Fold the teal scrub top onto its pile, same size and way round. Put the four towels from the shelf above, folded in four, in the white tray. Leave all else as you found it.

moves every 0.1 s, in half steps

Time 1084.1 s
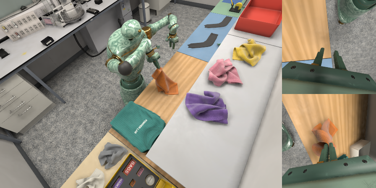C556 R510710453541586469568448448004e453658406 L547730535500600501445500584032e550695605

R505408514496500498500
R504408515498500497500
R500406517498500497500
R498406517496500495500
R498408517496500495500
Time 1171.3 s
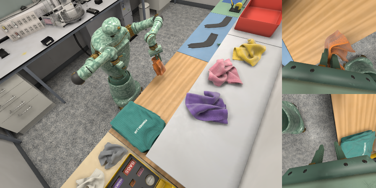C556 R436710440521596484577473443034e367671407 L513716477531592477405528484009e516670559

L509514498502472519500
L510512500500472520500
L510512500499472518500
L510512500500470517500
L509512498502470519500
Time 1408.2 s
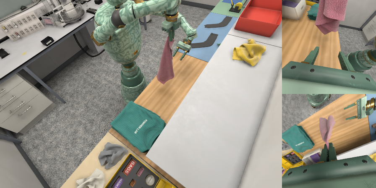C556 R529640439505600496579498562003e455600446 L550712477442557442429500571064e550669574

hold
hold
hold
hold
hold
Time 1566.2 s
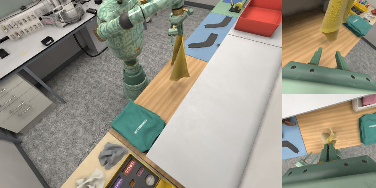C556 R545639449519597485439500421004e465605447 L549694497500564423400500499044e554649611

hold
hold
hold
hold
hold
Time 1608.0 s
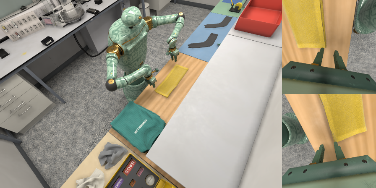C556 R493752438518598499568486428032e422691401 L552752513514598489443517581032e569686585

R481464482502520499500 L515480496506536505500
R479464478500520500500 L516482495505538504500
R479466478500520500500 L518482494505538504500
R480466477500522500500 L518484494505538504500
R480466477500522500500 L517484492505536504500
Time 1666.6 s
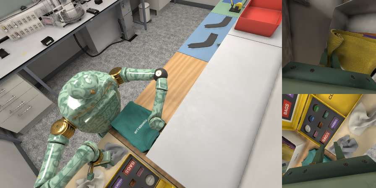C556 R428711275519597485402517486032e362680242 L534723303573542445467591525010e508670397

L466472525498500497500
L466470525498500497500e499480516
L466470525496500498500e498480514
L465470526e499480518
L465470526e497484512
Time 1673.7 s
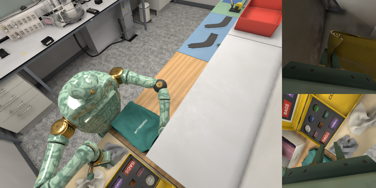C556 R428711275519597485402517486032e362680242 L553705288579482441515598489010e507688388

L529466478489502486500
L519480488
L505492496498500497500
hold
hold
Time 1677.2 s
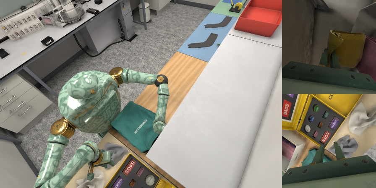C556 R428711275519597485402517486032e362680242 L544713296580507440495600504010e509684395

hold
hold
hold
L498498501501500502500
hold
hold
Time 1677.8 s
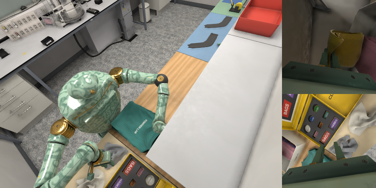C556 R428711275519597485402517486032e362680242 L544713296579509440493600505010e509683396

hold
hold
L492514509508498511500
L480528517516498521500
L476532521519500526500
L478532521519500526500
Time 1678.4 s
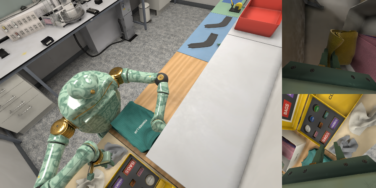C556 R428711275519597485402517486032e362680242 L541717298579520441484598512010e510681398

L479532518519500526500
L478532517519500526500e500478503
L478530517519500526500e498476501
L478530517519500526500e498480501
L479530518519500526500e498484501
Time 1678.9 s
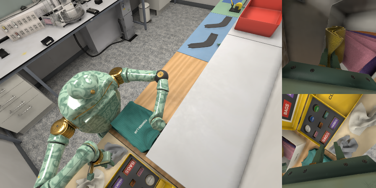C556 R428711275519597485402517486032e362680242 L535727303570549448461587530010e510677399

L479534518519500526500e498484497
L479534518519498526500e498488497
L479532516518498524500e498492494
L486520511512500516500
L495508504
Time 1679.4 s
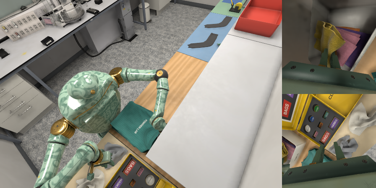C556 R428711275519597485402517486032e362680242 L530735307558568456445573541010e509674398

hold
hold
hold
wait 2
L494500505
L492502509
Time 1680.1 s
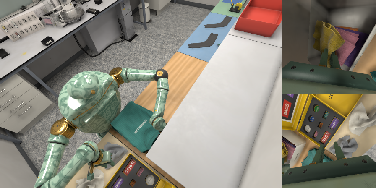C556 R428711275519597485402517486032e362680242 L529735307557569457445572542010e509674399

L491502512
L490502510
hold
hold
hold
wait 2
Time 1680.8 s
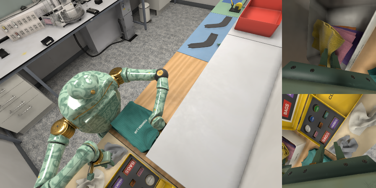C556 R428711275519597485402517486032e362680242 L528736309558569457444572542010e509674400

L498498501500500500530
L497496502
L497492502499500498500
L495490504498500497500
hold
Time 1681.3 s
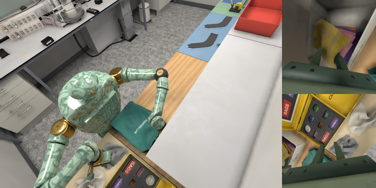C556 R428711275519597485402517486032e362680242 L527735309558568456445573541040e509674400

L500496503
hold
hold
hold
hold
L490484507499500498500
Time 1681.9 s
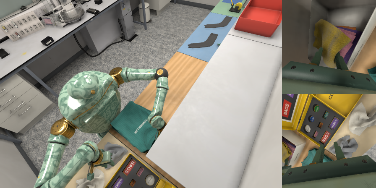C556 R428711275519597485402517486032e362680242 L527734309559568456446573541040e510674400

L481470514498500497500
L476462518496500495500
L478462517496500495500
L478464517498500497500
L476466518498500497500
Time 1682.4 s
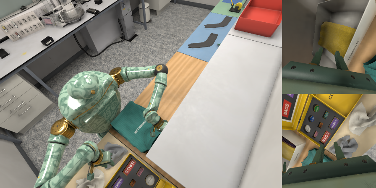C556 R428711275519597485402517486032e362680242 L521725314561565454448576539040e509669405

L476466518498500497500
L478466517498500497500
L486480511
hold
hold
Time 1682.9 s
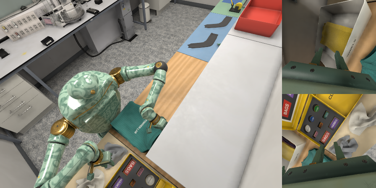C556 R428711275519597485402517486032e362680242 L518720317562563453450578538040e509666407

L500498500
L498498501
hold
hold
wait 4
R496494505500500500540 L482480519502500503540e495474514
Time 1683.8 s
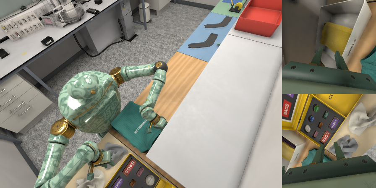C556 R428711275519597485402517486032e362680242 L518720317562563453450578538040e509665407

R494490509500500500540 L466460538505500506540
R493486510500500500540 L457450547505498506540
R496486511500500500528 L459452548506498508520
R497486510 L463456550510500513500
R496486508 L466458555513500518500
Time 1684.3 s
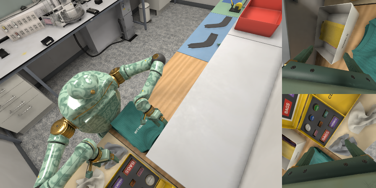C556 R427708277519597485402517486100e363678242 L508709328557570457444572542100e506655416

R494486509 L464458559514500519500
R494488509 L464458559513500518500
R497488510 L464462559513500518500
R499488508 L464464562516498518500
R498488507 L462466563516498518500
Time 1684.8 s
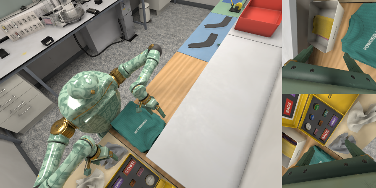C556 R426705279519597485402517486100e365676243 L500700342546582465435558549100e501647429

R495490506 L464466559513500518500
R496492505 L477478537508500511500
L492492516
hold
hold
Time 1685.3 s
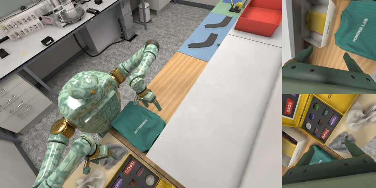C556 R426704280519597485402517486100e365675243 L494694352538588472430547553100e499645435

hold
hold
hold
hold
hold
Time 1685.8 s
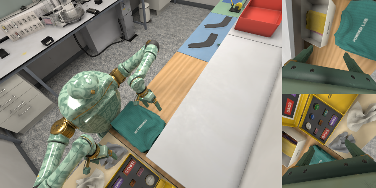C556 R426704280519597485402517486100e365675243 L494694352538588472430547553100e498645435

hold
hold
hold
hold
hold
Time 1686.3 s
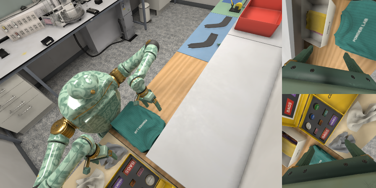C556 R426704280519597485402517486100e365675243 L494694352538588472430547553100e498645435

done
